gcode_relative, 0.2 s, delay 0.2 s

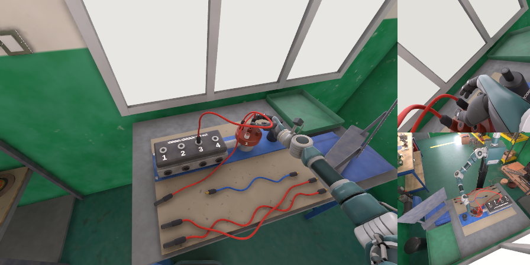R 676 -278 166, 47 85 -24, 87 -49 -5, 32, tips 15 23 124, 23 70 126, 6 70 125, -10 40 65, -22 39 57. Base. Camera 133 -6 681, 67 0 -74, -1 -100 0

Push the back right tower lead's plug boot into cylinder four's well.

G91 G1 X-7.0 Y-11.9 Z12.0 A0.0 B0.0 C0.0 S31.2
M100 (little) 0.7 -0.1 1.5
